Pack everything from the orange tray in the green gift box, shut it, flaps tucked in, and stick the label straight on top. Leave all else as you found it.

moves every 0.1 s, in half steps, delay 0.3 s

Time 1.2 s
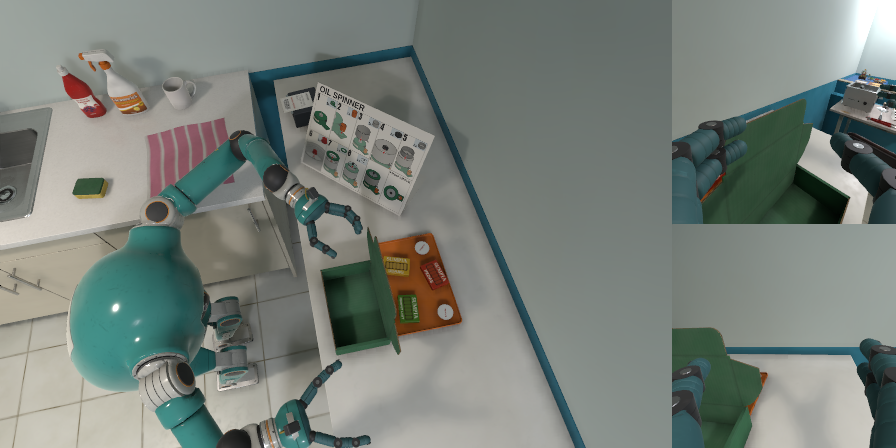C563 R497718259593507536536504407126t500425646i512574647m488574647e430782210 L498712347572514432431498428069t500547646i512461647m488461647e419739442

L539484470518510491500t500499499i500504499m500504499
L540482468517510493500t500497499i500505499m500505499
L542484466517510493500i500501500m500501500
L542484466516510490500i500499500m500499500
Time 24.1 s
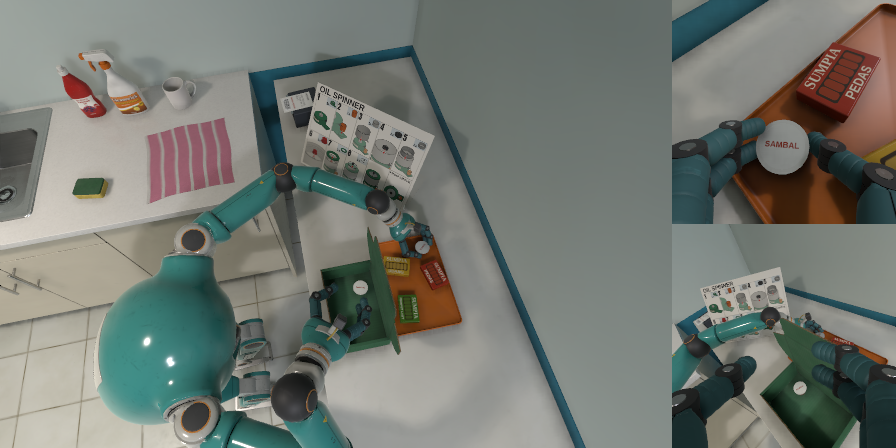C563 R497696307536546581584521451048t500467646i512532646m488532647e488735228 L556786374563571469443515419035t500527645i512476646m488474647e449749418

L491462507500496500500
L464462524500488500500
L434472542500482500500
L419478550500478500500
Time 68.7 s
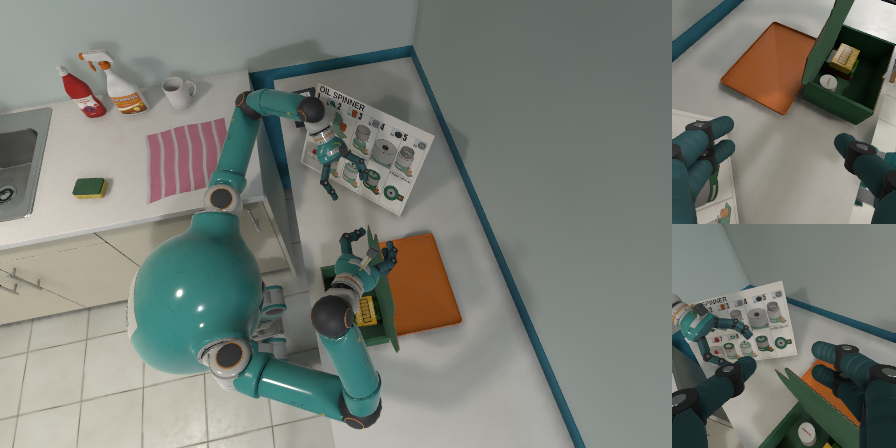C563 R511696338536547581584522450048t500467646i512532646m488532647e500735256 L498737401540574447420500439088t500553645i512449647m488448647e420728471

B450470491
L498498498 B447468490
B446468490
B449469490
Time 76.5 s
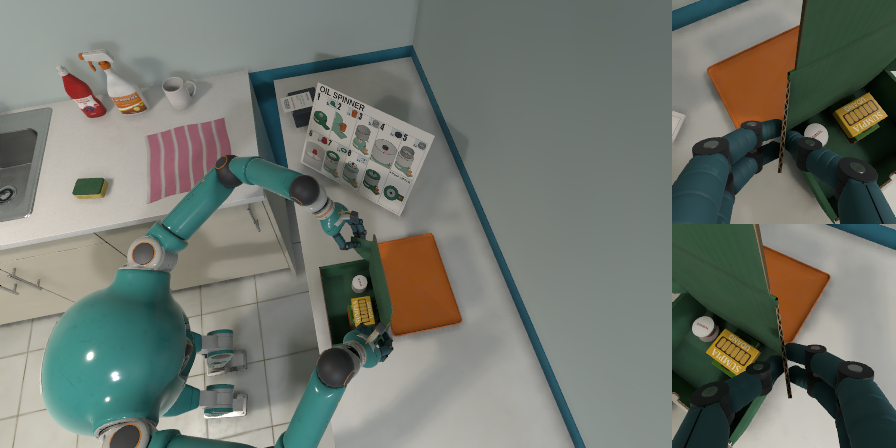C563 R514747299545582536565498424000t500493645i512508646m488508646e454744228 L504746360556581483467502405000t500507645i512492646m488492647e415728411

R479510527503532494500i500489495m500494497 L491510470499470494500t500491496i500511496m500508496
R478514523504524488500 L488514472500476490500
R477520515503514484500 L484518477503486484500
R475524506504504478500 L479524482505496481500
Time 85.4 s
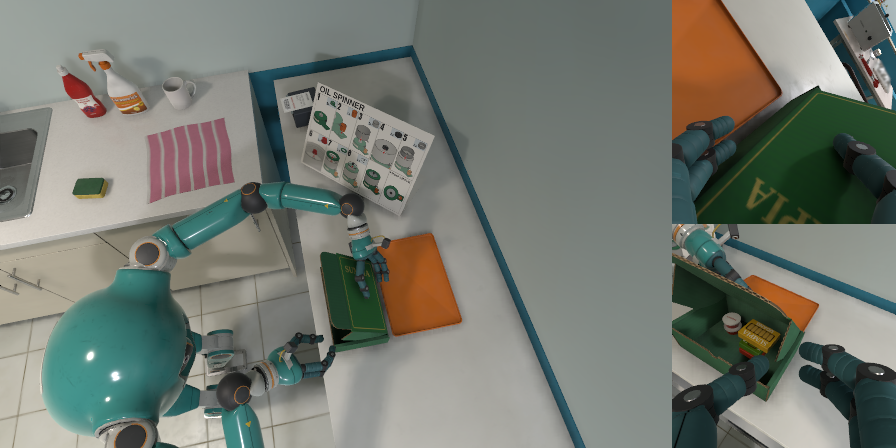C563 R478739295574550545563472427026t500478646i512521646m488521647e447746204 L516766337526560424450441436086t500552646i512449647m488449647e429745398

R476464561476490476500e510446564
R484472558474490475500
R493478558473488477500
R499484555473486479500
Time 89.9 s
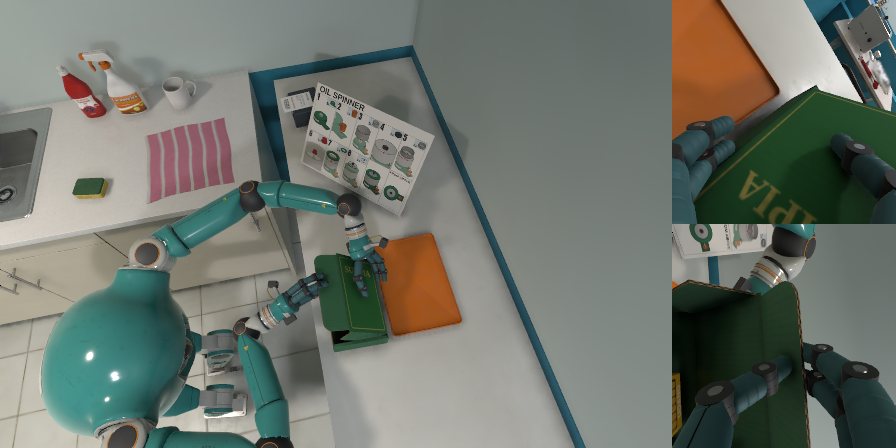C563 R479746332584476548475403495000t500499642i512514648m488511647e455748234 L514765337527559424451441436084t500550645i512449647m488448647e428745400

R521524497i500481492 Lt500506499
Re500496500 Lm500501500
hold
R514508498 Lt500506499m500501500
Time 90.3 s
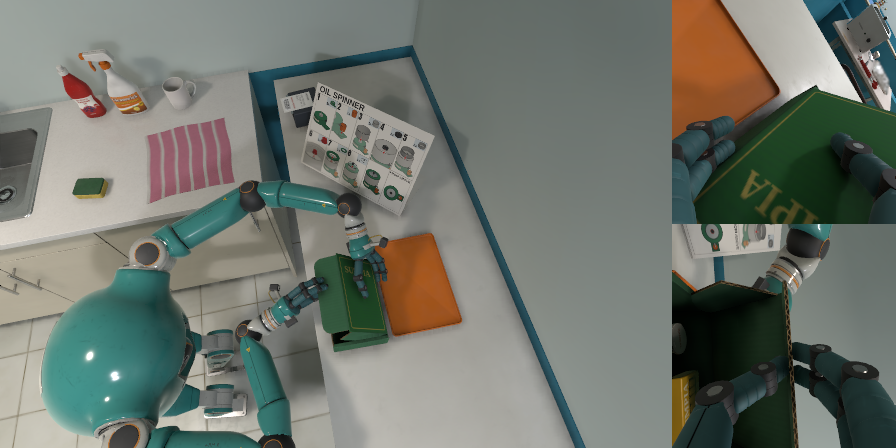C563 R479752332585478548477403495000t500497643i512511647m488512647e455752234 L515765337527559424451441436085t500551646i512449647m488448647e428745400

Rt500514492i500486495m500483493
R512510498497506516500t500505497i500495498m500494498
R511512498495508528500t500499500i500501500m500501500 L495504495502504500500m500501500
R509512497495508532500t500498500i500502500m500501500
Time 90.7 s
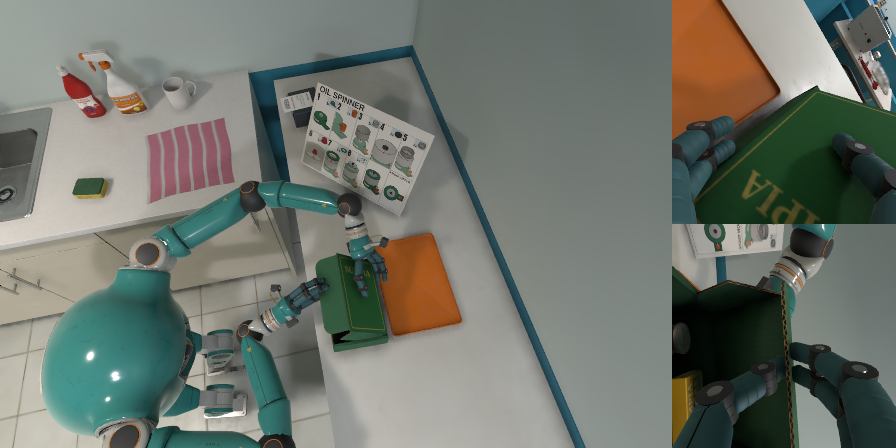C563 R479753332585477548477403495000t500497643i512511647m488512647e455751235 L515765337527559424451441436086t500551645i512449647m488449647e428745400

R506514499495508532500t500498500i500503500m500502500e500486510 Lm500501500
R504516501493508531500t500497500i500504500m500502500
R502518500493508531500t500484500i500511499m500508498 L494504497503504496500
R502518498493508531500t500477501i500519499m500514498 Lm500502500
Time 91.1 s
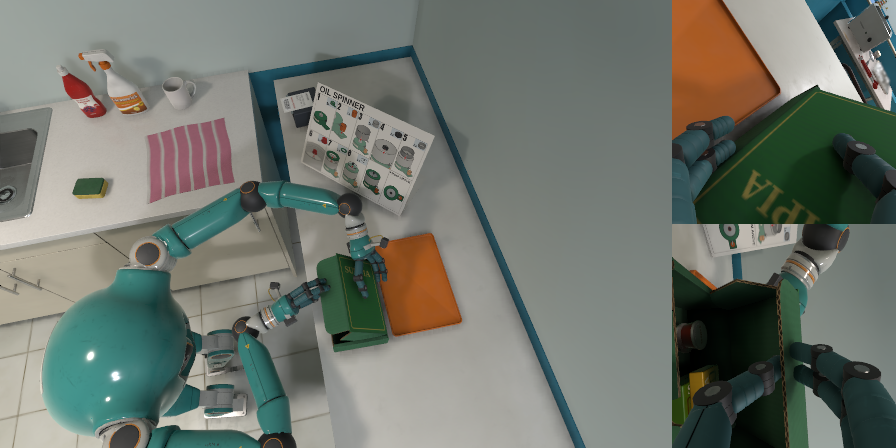C563 R480755332589494545494400499004t500494644i512514647m488517648e455750237 L515766337527560424451441436087t500553645i512449647m488449647e428745400

R502516500493506531500m500513497 L494504497501502496500t500503500
R500518500493506531500t500489501i500508500m500509498e500492510 L492504497501502494500
R496520501493506531500i500501500e500492512 L492504497501502494500t500502500
R496520501491508531500m500498500e499492516 L492504497501502492500
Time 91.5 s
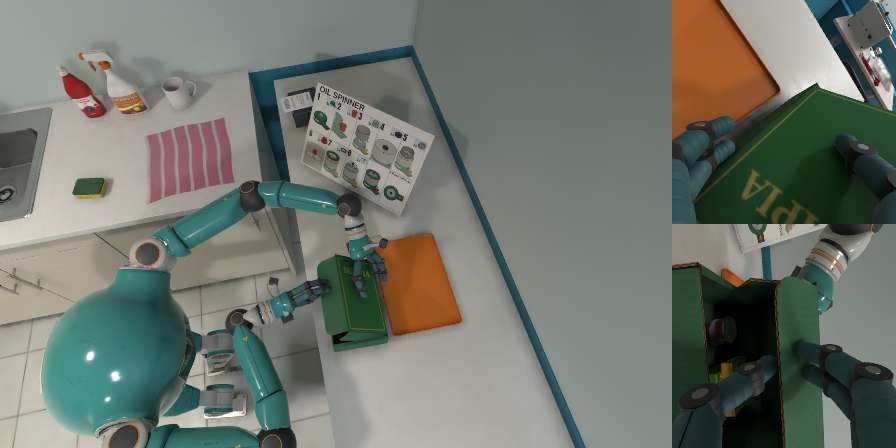C563 R479758332591515539515401503033t500478645i512526647m488530647e455748240 L514766337527560425449442436088t500554645i512449647m488449646e427745401

R500520500491508531500i500497500m500496500e500496514 L490504496501500492500t500501501m500503501
R500524500491506529500i500496500m500494501e500500512 L490506498501500492500t500500501m500504501
R500526500492506527500i500496500m500492501e500502510 L490508498504502490500m500505501
R498524500492506527500m500491502 L492508499502500490500t500497500i500502500m500504501
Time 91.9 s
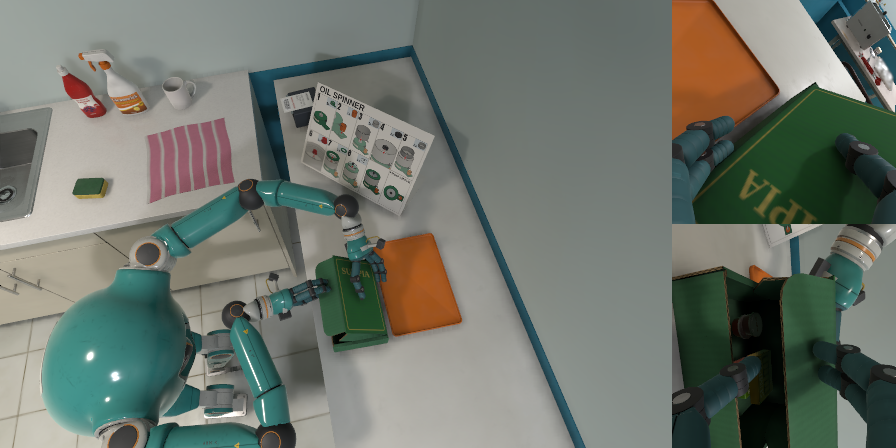C563 R477761332588535534535406507047t500471645i512533646m488537645e455746243 L513766337530559425445446436090t500554645i512449647m488447646e425746403

R498524500492506525500m500491502 L492508497502498488500t500493500i500504500m500506501
R500526500493504519500m500493502 L490508498502498486500t500489500i500507500m500509501
R502528500494504511500m500496502 L490510498503500484500
R502528500496504510500m500500502 L492510499501500484500t500504499i500497500m500503500
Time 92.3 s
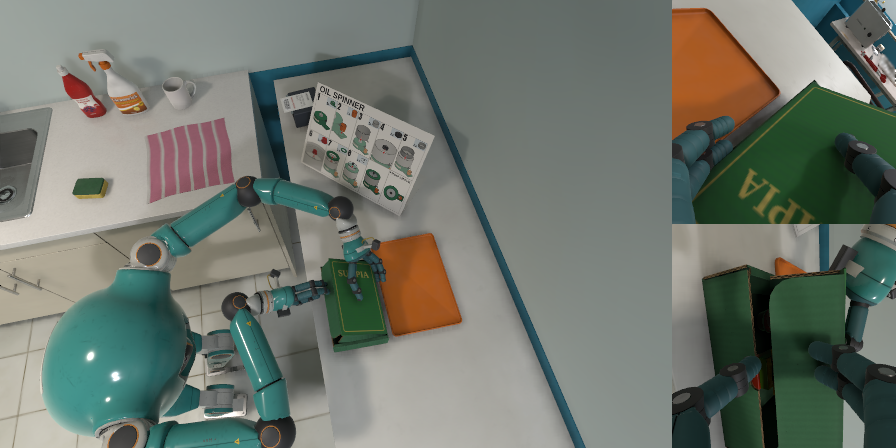C563 R475765332582551527550414510042t500471645i512529646m488531645e455746247 L512766337535557426440452435088t500553646i512450647m488446646e423747407

R504528501497504508500m500502502 L492510497501498484500m500503500
R502524500m500504502 L490510496507500481500t500508499m500503500
R500524498m500506502 L487510494513504480500t500509500m500503500e481490517
R500524498500500502500i500500501m500507502 L485514493518506479500t500510500
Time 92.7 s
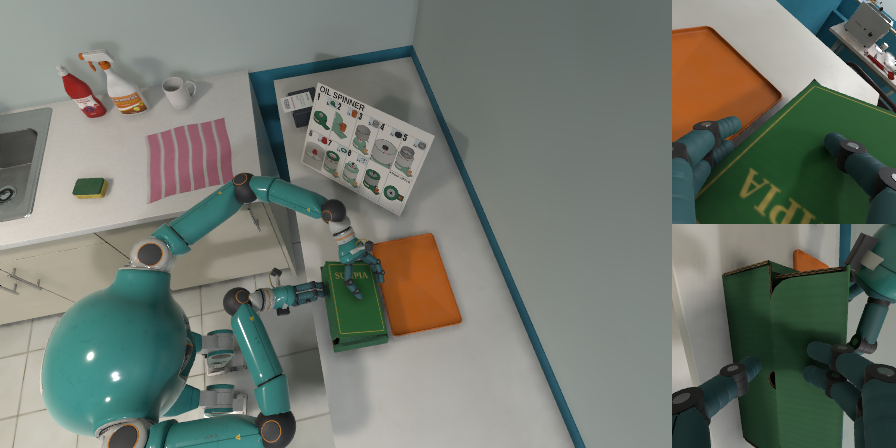C563 R474769332579557523556418511038t500471645i512528646m488524646e454748249 L511767337542553427434463435078t500545646i512453647m488447647e419749411

R498520498m500507502 L483518493522506477500t500513500m500501500
R492516497m500506502 L483524493524506476500t500515499m500499500
R487506496m500506502 L483532493527508474500t500517499
R484502497e499490504 L487536494529506474500t500517499
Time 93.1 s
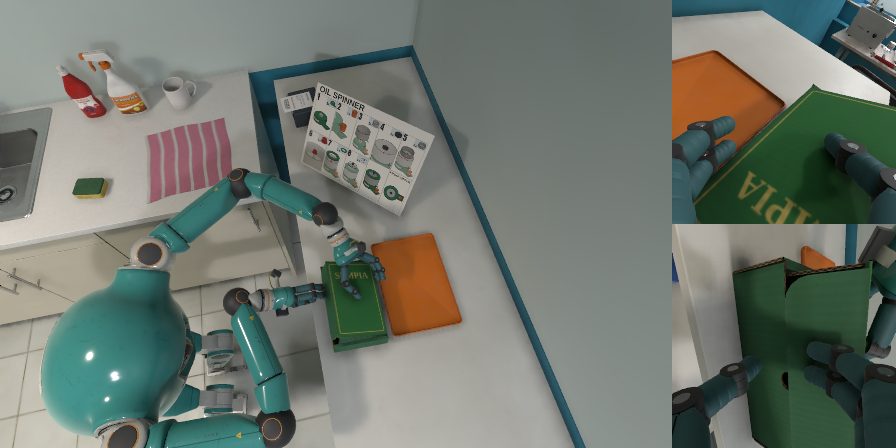C563 R473772331580556523555417510039t500471645i512528647m488527646e454750249 L511765336552550431430479432077t500544645i512450647m488450646e416746414

R482498497e499478504 L491542494531504475500t500517499
R480494497e499476504 L493548493532502475500t500517499
R481494495m500501500e500478502 L499538492529500474500
R478492496m500496499e497476508 L502514498523500473500
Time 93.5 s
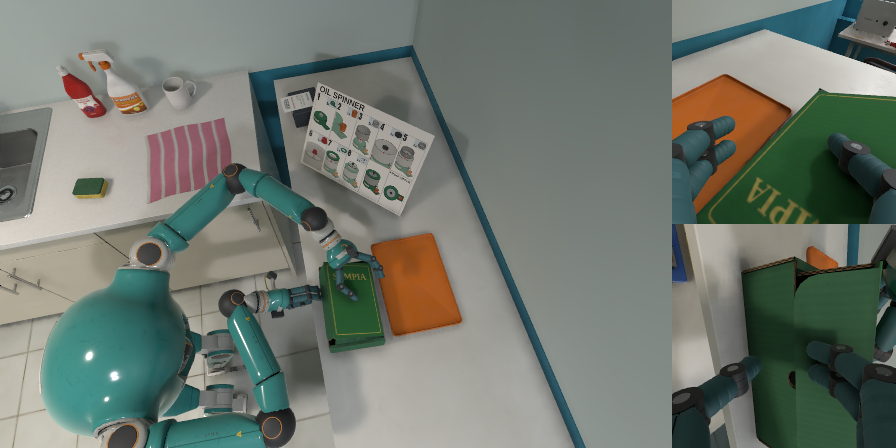C563 R469773331579557522556418510041t500471645i512528647m488530648e454748250 L509762336562547437428502431081t500548645i512450647m488449647e413744416

R478494496e497478508 L502520498518498479500t500501500
R488496498m500496499e500486502 L504526499514498486500t500499500
Lt500497501
Lt500497501
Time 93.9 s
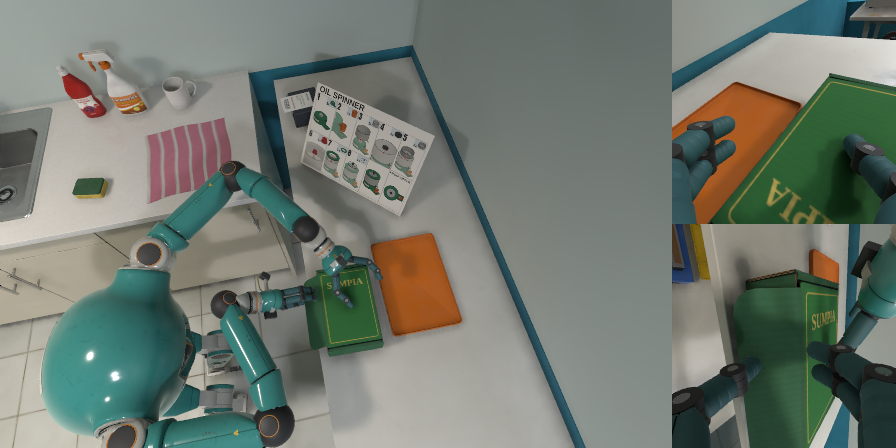C563 R464771330579557522556418511041t500471645i512528647m488531648e454743250 L508766335570545444430524433095t500561644i512450647m488449647e412743417

L512530504t500496501
Lt500495501
Lt500494502
Lt500493502
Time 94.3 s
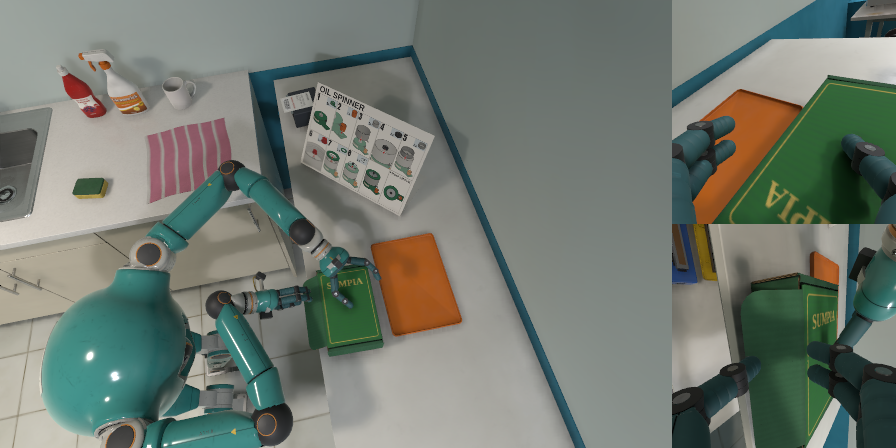C563 R463771329579557522556418511040t500471645i512528647m488528647e454742251 L508765334571543444430527433093t500559644i512450647m488449647e411743417

R506504501 Lt500492502
R508504501 Lt500492501
Lt500492501
Lt500491501
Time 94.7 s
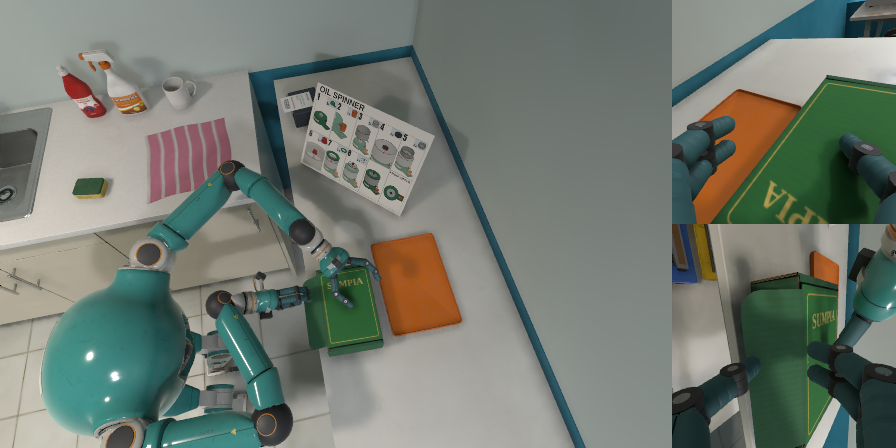C563 R463771329579557522556418511040t500471645i512528647m488528647e454743251 L508766334570543444430527434091t500557645i512450647m488449647e412743417

hold
Lt500492501
R500500500501498496500t500505500i500494500m500494500e498492502 L513524510t500492501
R492498499504496488500e499476496 L516520511
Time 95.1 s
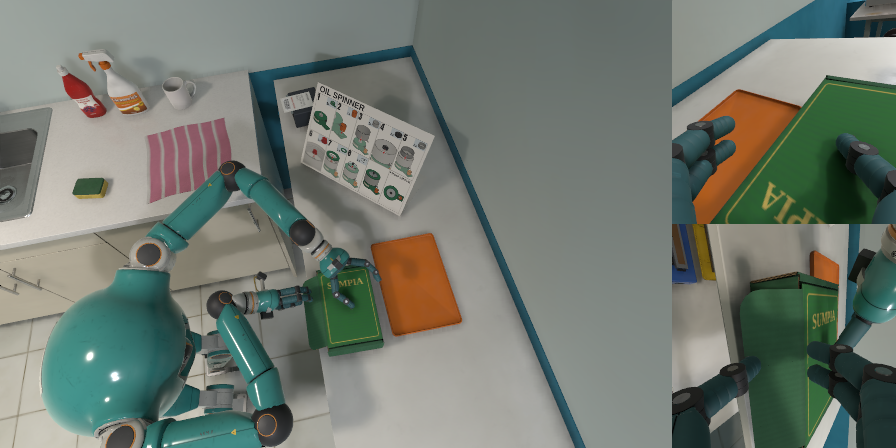C563 R464771329579557522556418511040t500471645i512528647m488528647e454743250 L508766334571543444430527434088t500554645i512450647m488449647e412743417

R486494498507492481500t500505500i500494500e497468495 L522516512t500493501
R481490495508488475500i500498499 L525516510
R483482493511486471500t500505499i500495499m500496499 L527516510t500497500
R489480494511488471500t500501500i500498500m500499500 L527514508
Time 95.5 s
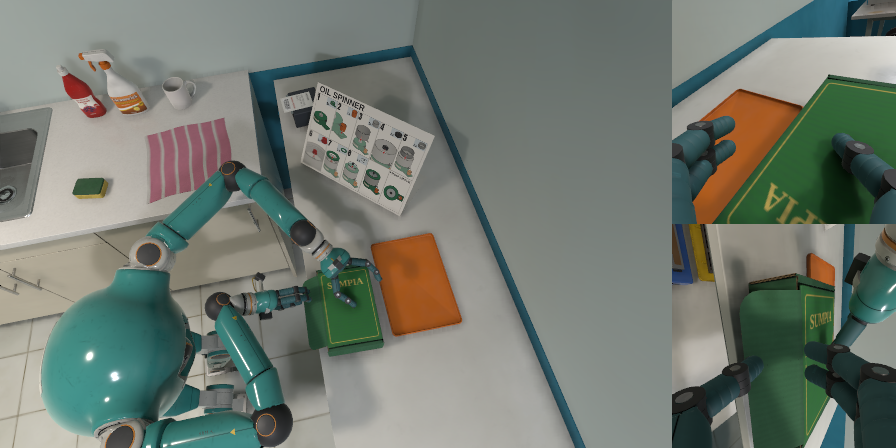C563 R462771329582552525551415510032t500475645i512523647m488524647e454739250 L509766334571543444431528433084t500550646i512450647m488449647e413743417

R495476495511488469500t500504499i500496499m500496499 L525516510503498505500t500499500
R499474496511486469500t500499500i500501500m500500501e499484484 L517518509496500513500t500501500
R503476496510488473500m500500501 L509520508491502521500t500502500
R502480498508490479500m500501501 L507516507488502522500t500502500
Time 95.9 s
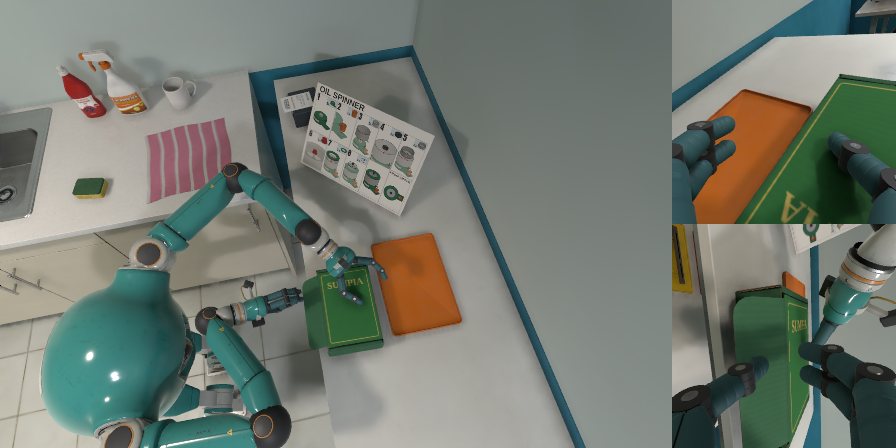C563 R459766328588531537530405507025t500478645i512520646m488521646e454737247 L513766335571544445431528433081t500547646i512450647m488449647e415743415

R502488498504494487500 L505512505488500524500t500503500
R500494500m500500499 L504508503488500524500t500503500
R500498500 L506506503486500526500t500503500
R500500500500500500500 L508502501482498525500t500503500
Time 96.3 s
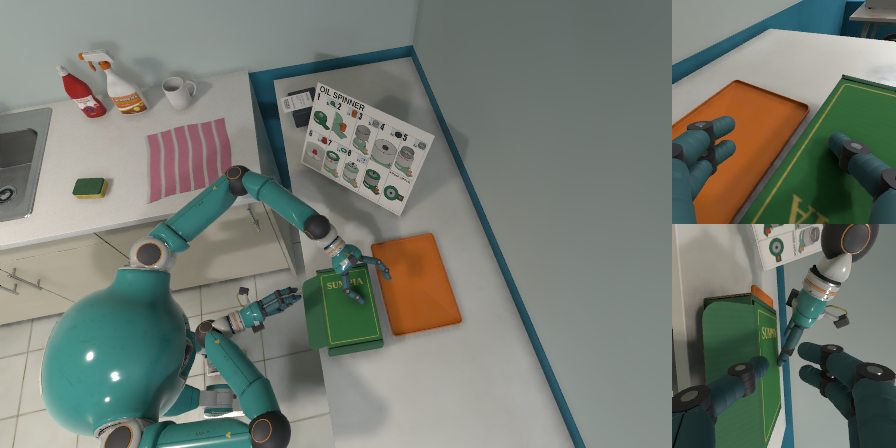C563 R459760328588512546512401502026t500478645i512520646m488521647e454735244 L515768336563549440427510433083t500549646i512450647m488449647e417745413

L510504500481496527500
L514506500482496525500
L514504502484496526500e520500479
L510504500488496526500
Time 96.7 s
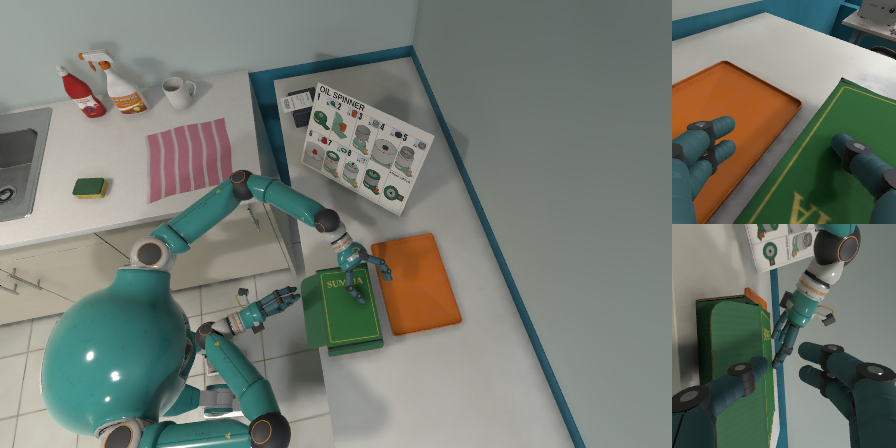C563 R459760328588510547510401502026t500478645i512520646m488521646e454735244 L516770336553553434428487432086t500552646i512450647m488449647e420748410

L509498497493496527500t500499500
L508498499495496530500
L508494499495498530500
L508494501495498530500
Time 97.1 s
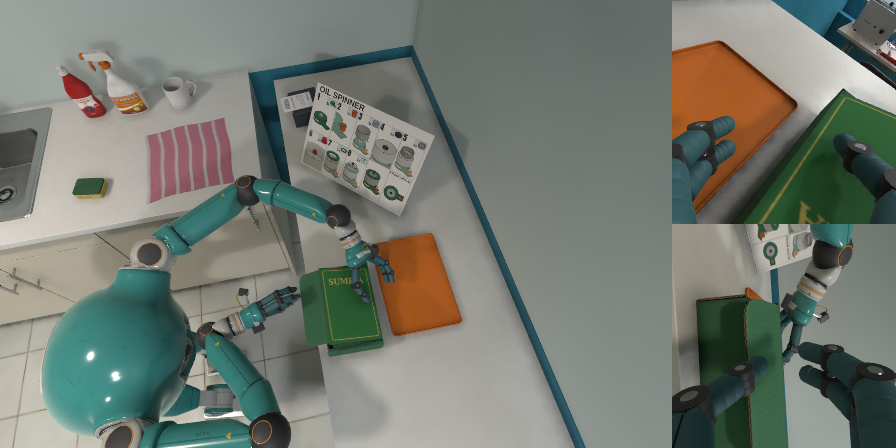C563 R459760328588510547511401502026t500478645i512520646m488521646e454735244 L518771336543556429435465433086t500553646i512450647m488449647e425747404

L506494501498498524500
hold
L500500500500500502500
hold
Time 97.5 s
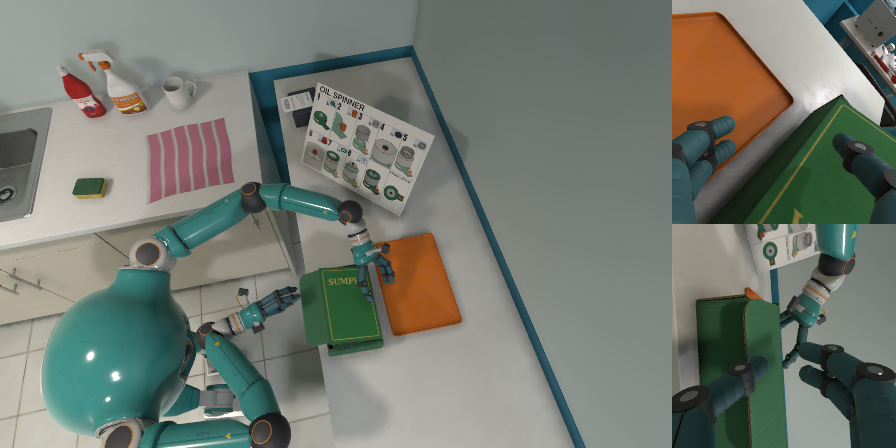C563 R459760328588510547511401502026t500478645i512520646m488521646e454735244 L520769336532561428445449433086t500552646i512450647m488449647e430745396

L500502500
hold
hold
R498498500
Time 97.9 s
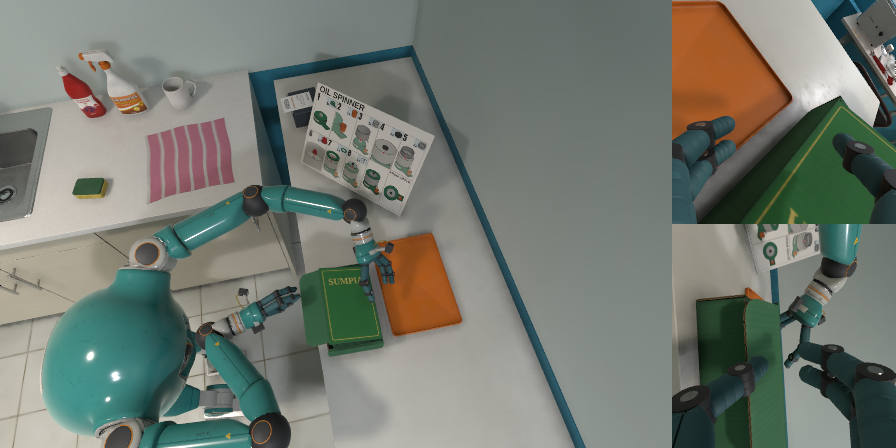C563 R459760328588510547511401502026t500478645i512520646m488521646e454735244 L520769336530562428447448433086t500552646i512450647m488449647e430745396

hold
R498500500
hold
hold
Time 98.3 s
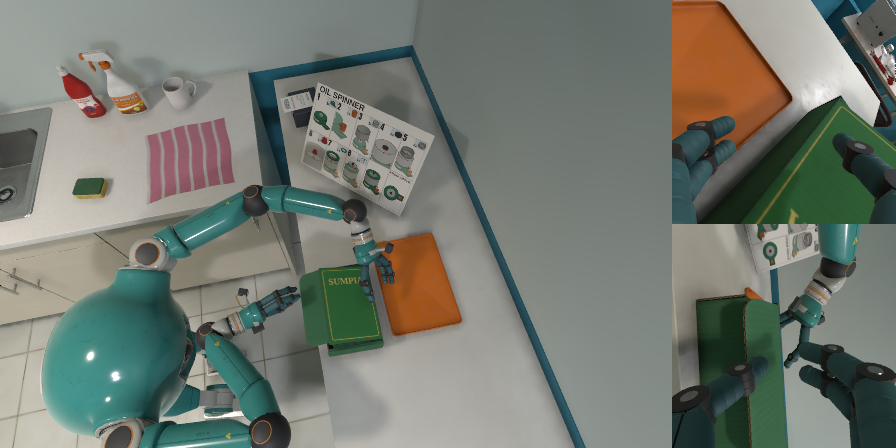C563 R458759328588510547511401502026t500478645i512520646m488521646e454735244 L520769336530562428447448433086t500552646i512450647m488449647e430745396

R496516501501500496500 L498498498500500502500
R493534503501500494500 L497494495497502504500
R493540503501500494500e500526522 L495494493497502506500
R495538503501500492500e501522520 L495494491497502506500
R501528504502500488500e499522518 L495492491497502504500
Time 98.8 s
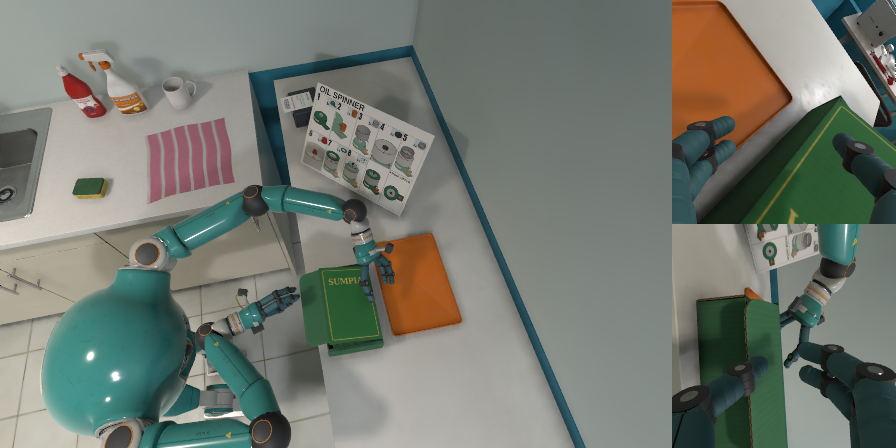C563 R458762328588509547509400502026t500478645i512520646m488521646e454738246 L519769336529562427447447434086t500552646i512450647m488449647e430745395

R510518504503500484500e500516510 L495494493497500504500
R519506505503500484500e499502506 L495494495497500506500
R523494506502500486500 L495494495497502506500
R526490504502500488500 L495494493497502504500
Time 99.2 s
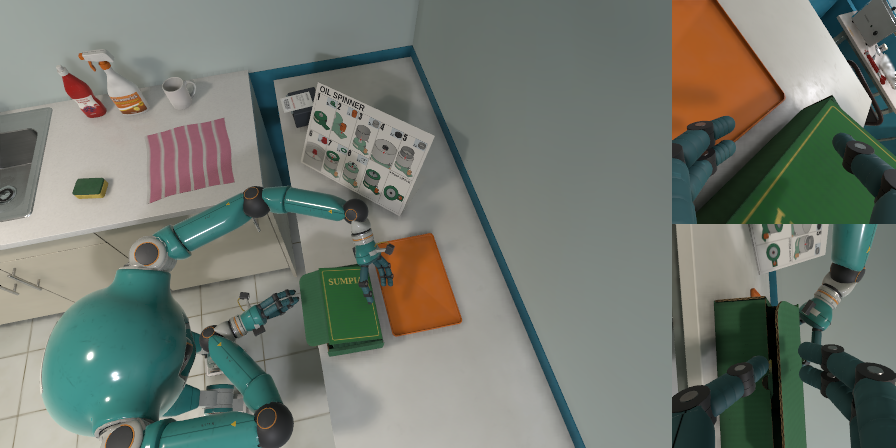C563 R458769328588501547501400500026t500478645i512520646m488521646e454742250 L518767334526561426448444435086t500552646i512450647m488449647e431744394

R524492502501500492500 L497494493497502504500
R516496503501500496500
R506498501500500498500
hold
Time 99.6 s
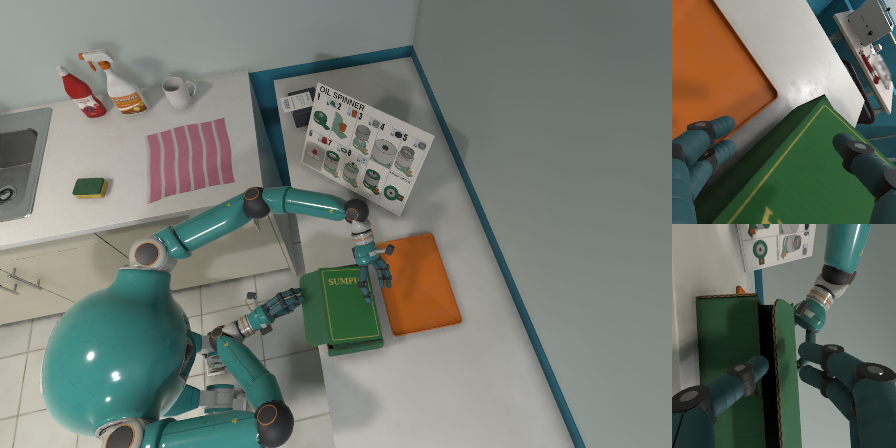C563 R463768329588491547491400499026t500478645i512520646m488521646e454741249 L517766333523561424450441437086t500552646i512450647m488449647e432744393

hold
Rt500504500i500496500m500496500
hold
Ri500496500m500496500
Rt500504500i500496500m500496500
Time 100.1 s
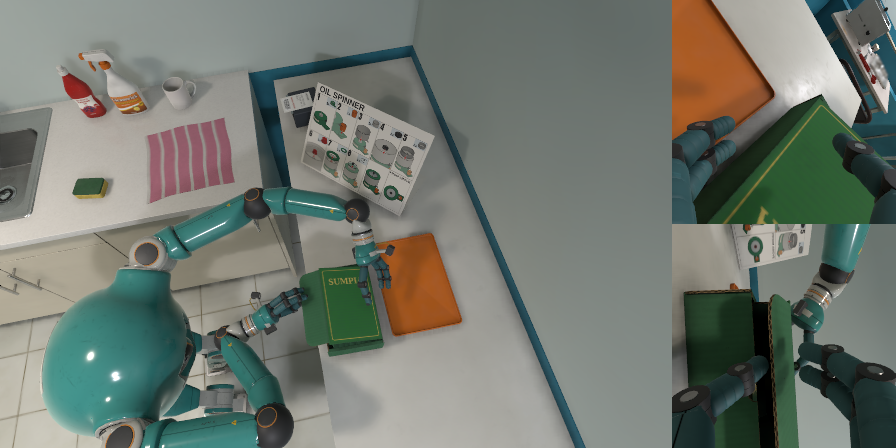C563 R464767330588490547490401498025t500478645i512520646m488520646e454741248 L517766332522561424450440438086t500552646i512450647m488449647e432744393

Ri500496500m500496500
Rt500504500i500496500m500496500
Rt500504500i500496500m500496500
Ri500496500m500496500
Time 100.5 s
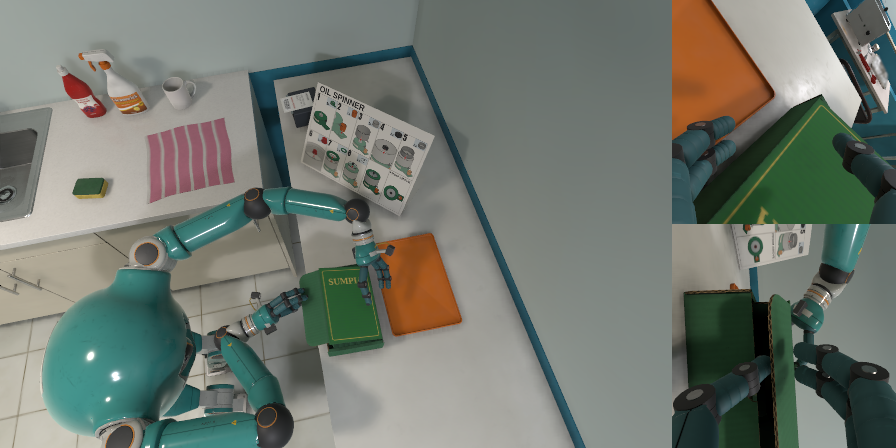C563 R464767330588490547490401498015t500483645i512515646m488515646e454741248 L517766332522561424450440438086t500552646i512450647m488449647e432744393

Rt500504500i500496500m500496500
Rt500504500i500496500m500496500
Rt500504500i500496500m500495500
Rt500504500i500496500m500495500
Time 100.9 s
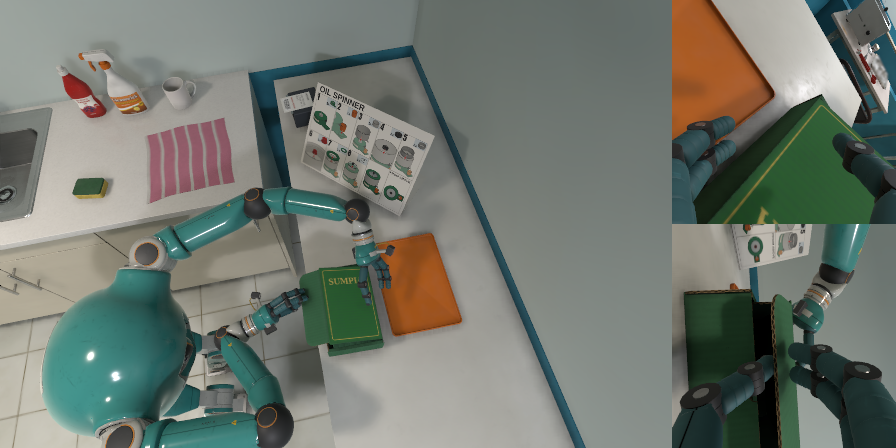C563 R464767330588490547490401498007t500487645i512511646m488511646e454741248 L517766332522561424450440438086t500552646i512450647m488449647e432744393

Rt500499500i500495500m500501500
Rt500508497i500495498m500494497
Rt500516491i500490494m500488493
Rt500523487i500486491m500482491
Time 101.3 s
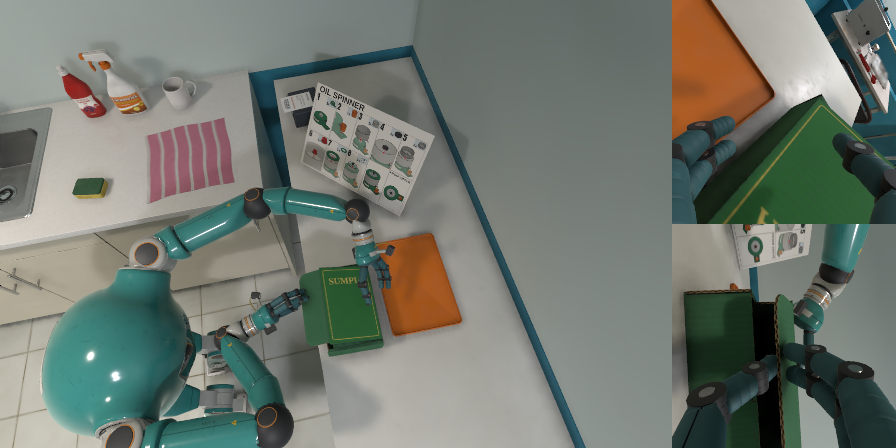C563 R464767330588490547490401498002t500488646i512506647m488509647e454741248 L517766332522561424450440438086t500552646i512450647m488449647e432744393

R502494500500500498500i500486492
R506486501501500492500i500486493 L498498500
R510478502502500488500t500520489e498482502
R514476502502500486500 L500500500
R516476503502500486500i500485493 L500502500500500502500
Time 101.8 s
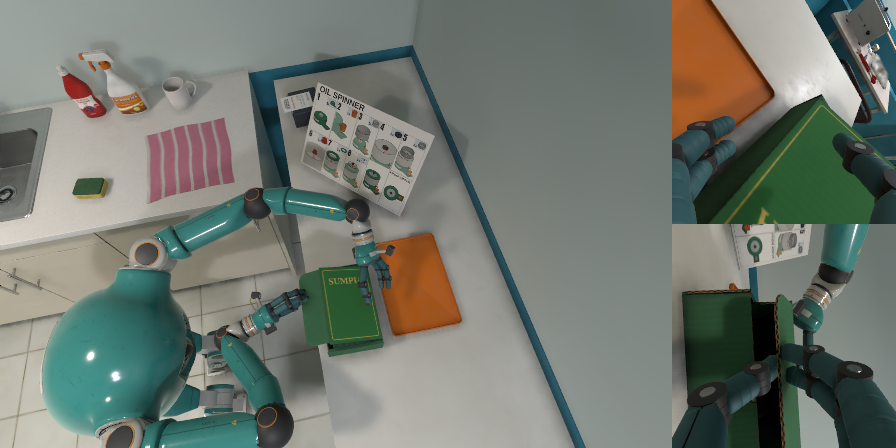C563 R464766330588489547488401498000t500491644i512505645m488507646e454740248 L517766332522561424450440438086t500552646i512450647m488449647e432744393

R516478503502500486500
R518478503502500486500
R518478503502500488500 L498498500500500502500
R520478503502500490500
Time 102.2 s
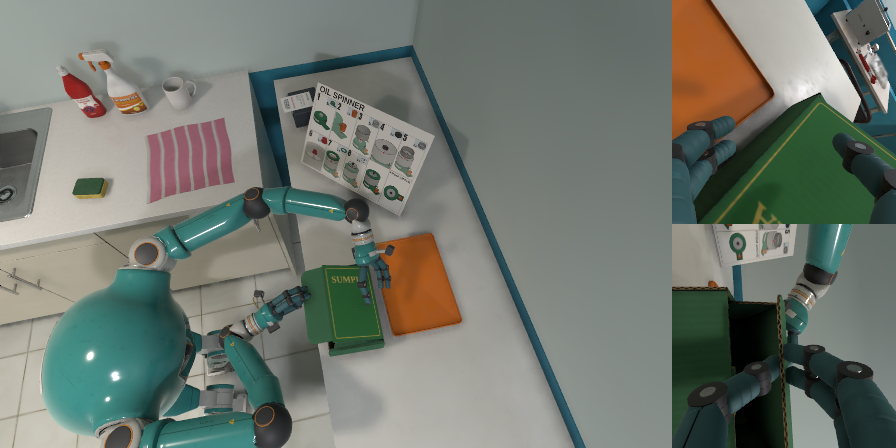C563 R467761330586479547478403496000t500492644i512506646m488507645e454737248 L517766332522561424450440438086t500552646i512450647m488449647e432744393

R520478503502500490500e499486496
R522482504502500490500i500483491m500485493e498488498 L500500500500500502500
R524484504502500490500e498492498 L498500500499500504500
R526490504501500492500e498492500 L498500500499500504500
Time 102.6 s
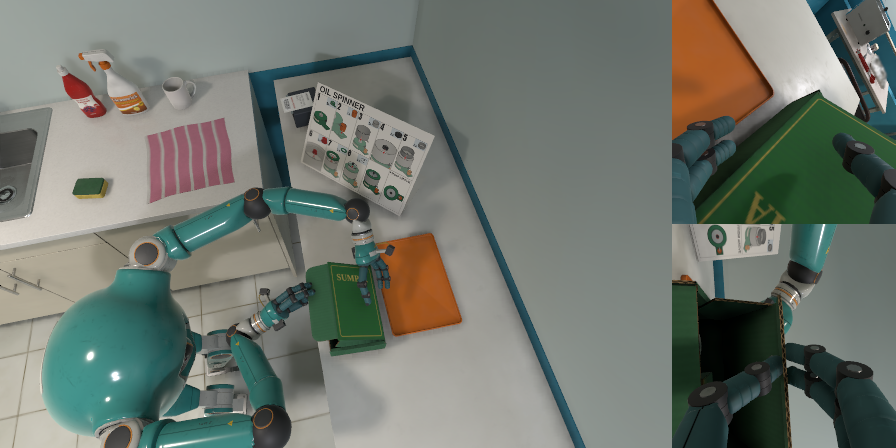C563 R471756331584471546469405495000t500492644i512507646m488506645e453735247 L516766332521561424451439438086t500552646i512450647m488449647e432744393

R526492504501500492500 L498500500499500504500
R522496504 L498498500499500504500
R512500502 L498500500m500501500
hold
